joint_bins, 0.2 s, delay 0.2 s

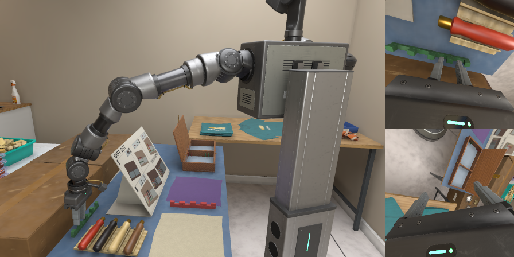R joints 110 11 -138 44 -53 70 120, 677 -193 440, -14 43 -89, -28 85 45, 110. L joints -24 79 -52 52 -12 23 147, 79 818 43, 3 7 -100, -94 35 0, 30. Torso joints 914. Base. Camera -805 635 622, 93 -26 -27, -27 -96 1

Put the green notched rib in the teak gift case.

128 128 128 128 128 128 128 255 130 126 128 125 127 129 126 69 128 128 128 128
